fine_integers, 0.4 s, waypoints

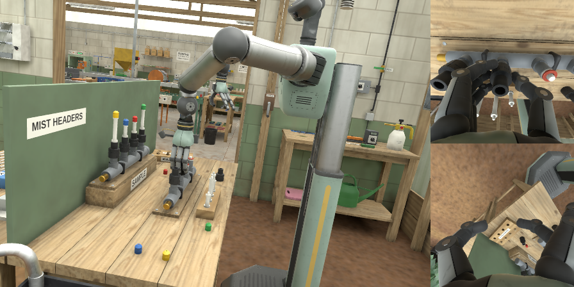R 436 -401 283, 1 0 -100, -78 62 0, 47, tips 0 -33 129, 23 103 129, 0 31 130, -23 103 129. L 470 280 118, -1 3 -100, -5 -100 -3, 32, tips 0 24 145, 23 -16 145, 0 -26 147, -23 -16 145. Base. Camera 238 1387 483, 10 -97 -22, -98 -13 12
43568,-40071,28305,-13621,28246,-2,4699,0,-3346,12886,2303,10276,12896,0,3123,13048,-2303,10271,12887,46973,28038,11824,-31139,723,140,3157,0,2355,14514,2303,-1622,14513,0,-2572,14744,-2303,-1567,14532,0,0,0

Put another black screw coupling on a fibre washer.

43596,-40048,28294,-13621,28246,-2,4692,0,-3336,12895,2303,10284,12888,0,3133,13038,-2303,10279,12878,46862,28156,11759,-28809,12009,-27,1636,0,1768,14322,2303,-1818,14513,0,-1465,14445,-2303,-1761,14532,-3,-4,-4
